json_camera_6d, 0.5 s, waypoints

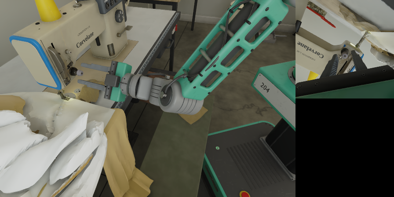R -199 -78 563, -93 -23 27, -22 97 7, 41. Camera 1211, -5 -69 -73
{"arm": {"position": [-0.199, -0.078, 0.563], "rotation": [0.283, -0.003, 0.959, -0.223, 0.972, 0.069], "gripper": 0.041}}

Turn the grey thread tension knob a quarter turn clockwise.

{"arm": {"position": [-0.208, -0.080, 0.565], "rotation": [0.283, -0.002, 0.959, -0.221, 0.973, 0.067], "gripper": 0.001}}
